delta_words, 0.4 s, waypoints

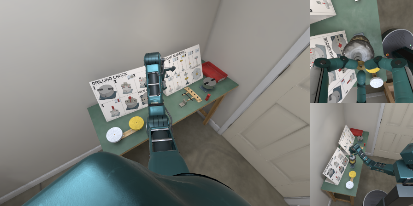R 9 545 528, 0 100 0, -22 0 -98, 17, tips 0 -17 136, 14 8 136, -15 8 136. Base. Head 46 52. Camera 825, 0 79 61, 100 0 0

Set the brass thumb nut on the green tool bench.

R right 44 down 37 near 50 cw 4 close 15t500517486i479487480m520487482 B500500500
